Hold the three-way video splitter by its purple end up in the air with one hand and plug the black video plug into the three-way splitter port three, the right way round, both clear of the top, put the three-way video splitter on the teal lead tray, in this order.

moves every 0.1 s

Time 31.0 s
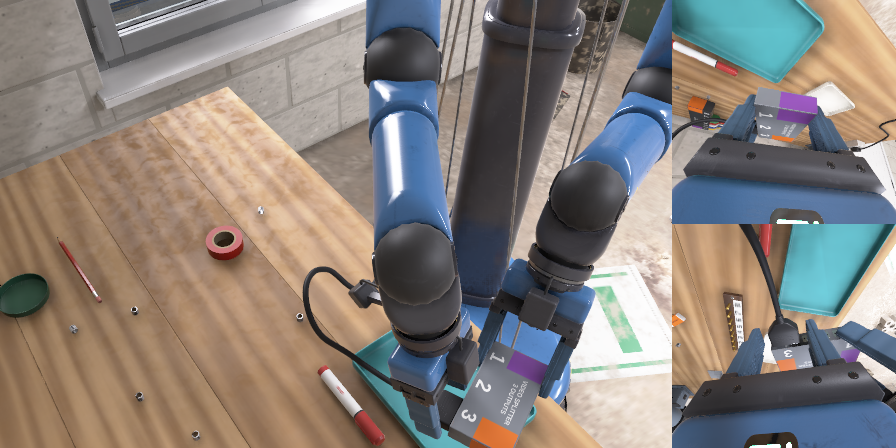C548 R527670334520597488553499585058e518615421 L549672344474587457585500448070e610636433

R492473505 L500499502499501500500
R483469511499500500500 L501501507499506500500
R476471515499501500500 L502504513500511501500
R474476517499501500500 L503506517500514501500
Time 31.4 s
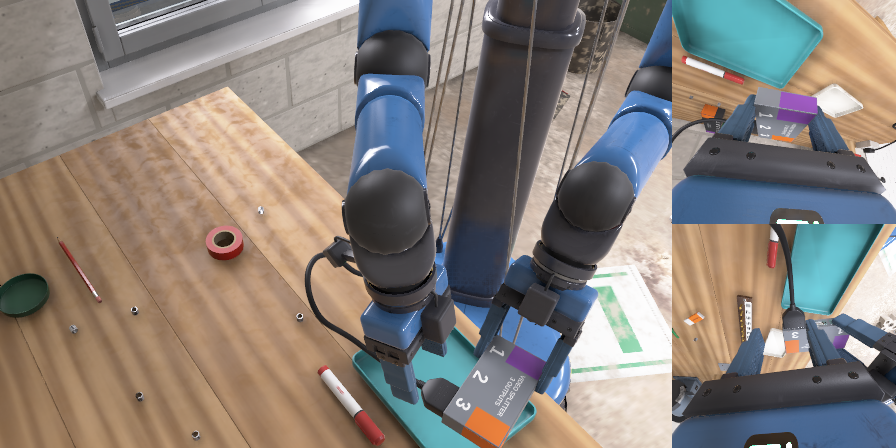C548 R519657339520597487554501584058e515618424 L549673348469587461579500438070e612636435

R474480517499500500500 L504507519500515501500
R476484515499500500500 L503510519500515500500
R480487512499500500500 L501515518500515500500
R489492507 L497526511500511501500
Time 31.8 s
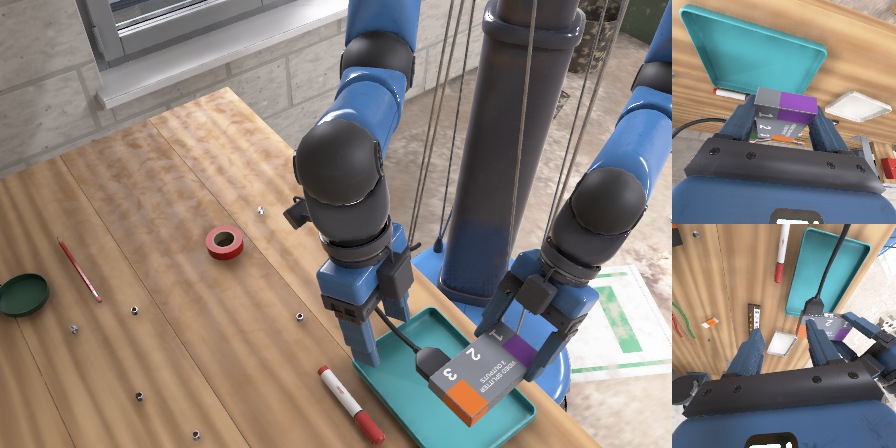C548 R509651345520597484554502584058e511620428 L550680356461587469562500422070e616637440

L493537505500506501500
L493537501
R500500500 L495532500
L497523500
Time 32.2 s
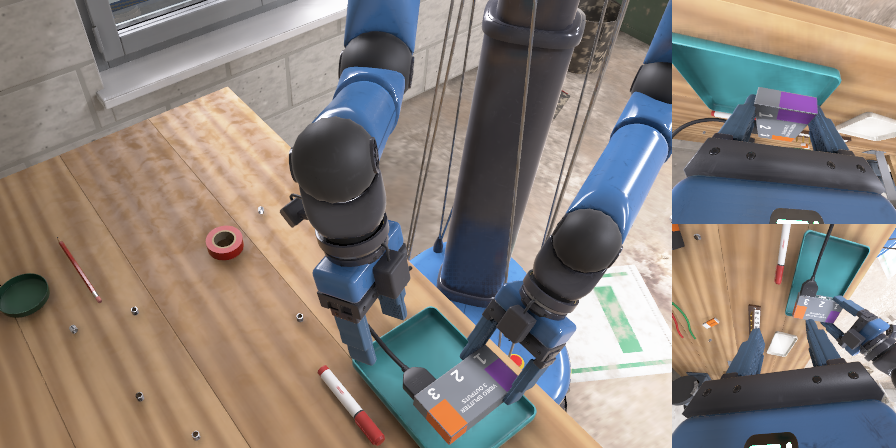C548 R509651345520597485554502584058e510620428 L548694356460587471560501420070e616637440

L499516500
L499511501
L500510501
L499510500
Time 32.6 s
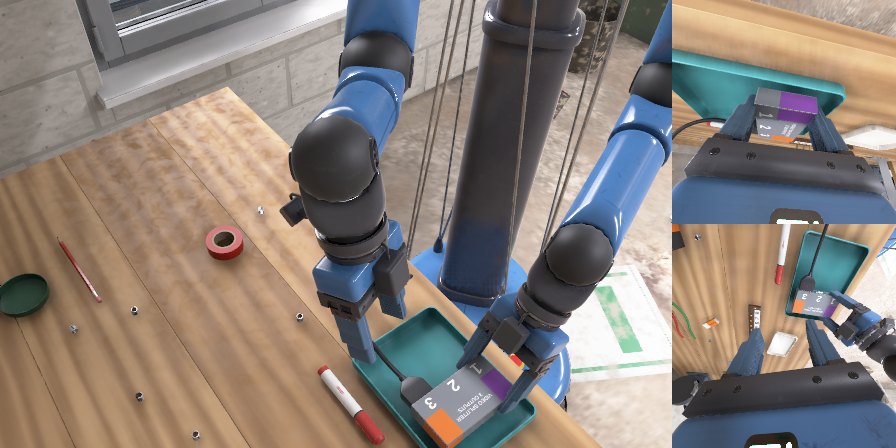C548 R509650345520597485554502584058e510620428 L547702356460587471560501420070e615637439

L499510500
L500507500
L500503500500501500510
hold
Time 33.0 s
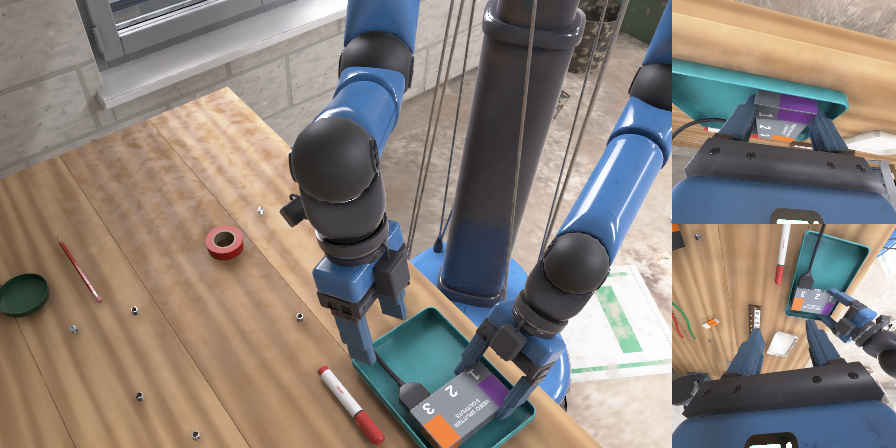C548 R509651345520597485554502584058e510620428 L547705356460587471559501419070e615637438

L500500501
hold
R500500500 L501498501
L504485503
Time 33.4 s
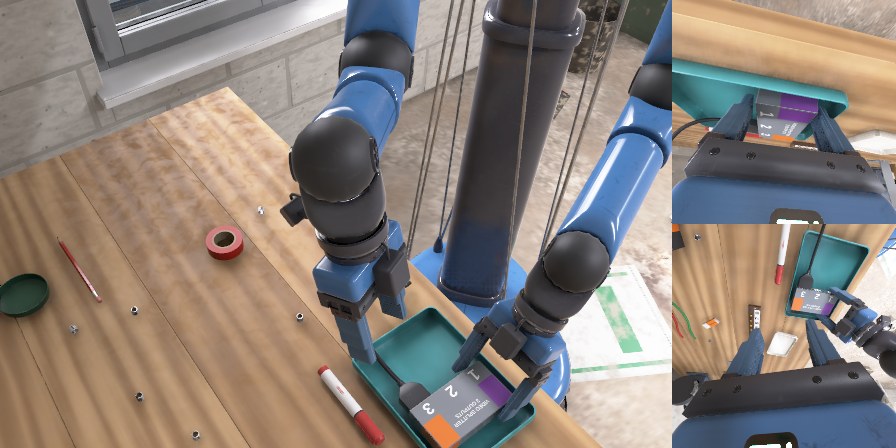C548 R509651345520597485554502584058e510620428 L547704356460587471559501419080e615637438

L507469505
L508461506
L508460506
L506462504
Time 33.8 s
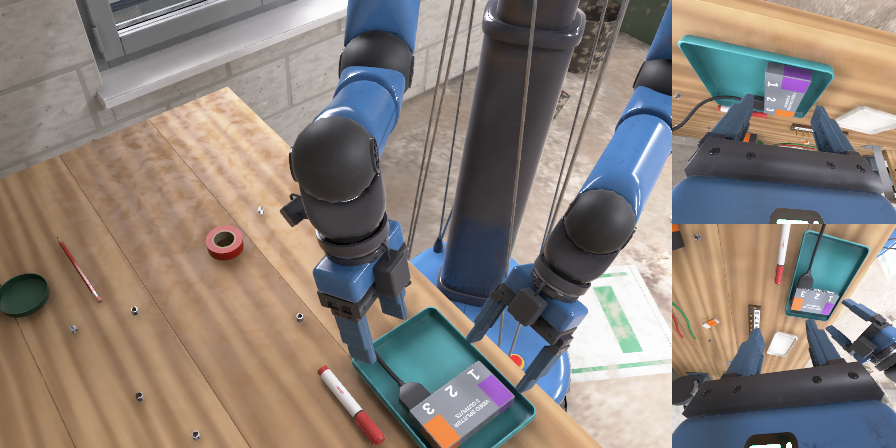C548 R509650345520597485554502584058e510620428 L550687359460587471559500419080e618638442

L505469503
L502482502
hold
hold
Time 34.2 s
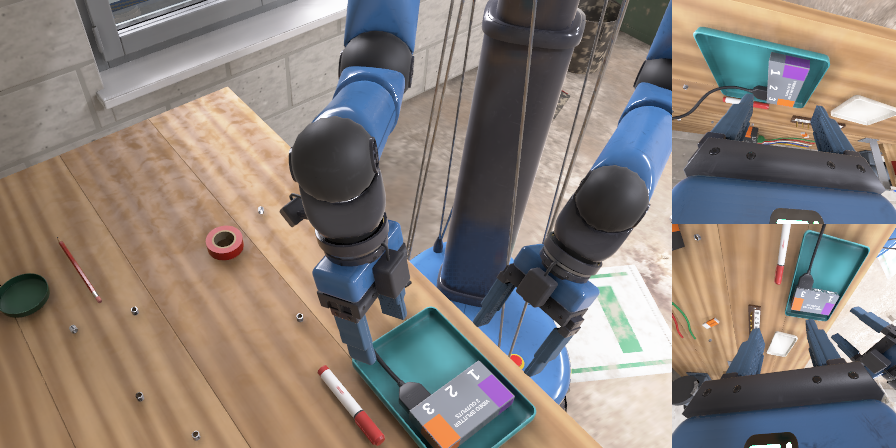C548 R509651345520597485554502584058e510620428 L551680359460587471559501419080e618638443

hold
hold
hold
hold
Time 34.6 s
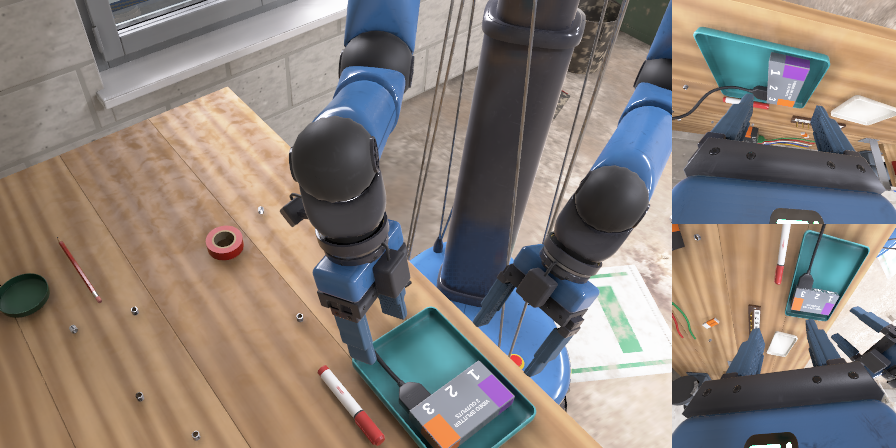C548 R509650345520597485554502584058e510620428 L551680359460587471559501419080e618638443

hold
hold
hold
hold
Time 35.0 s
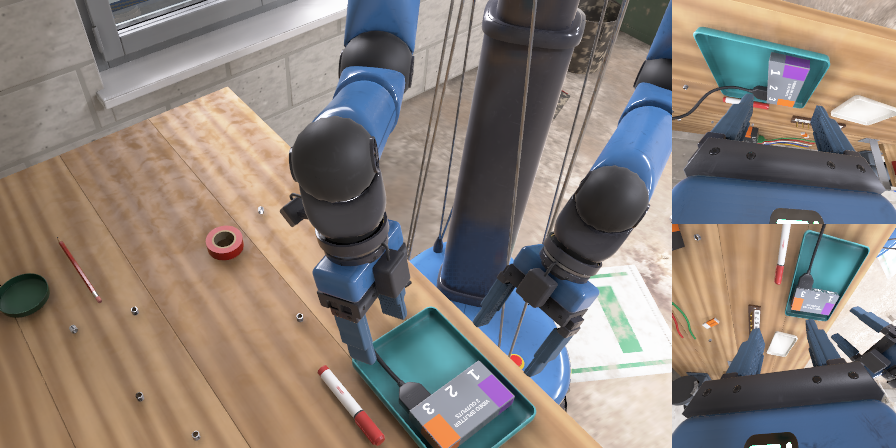C548 R509651345520597485554502584058e510620428 L551680359460587471559501419080e618638443

done
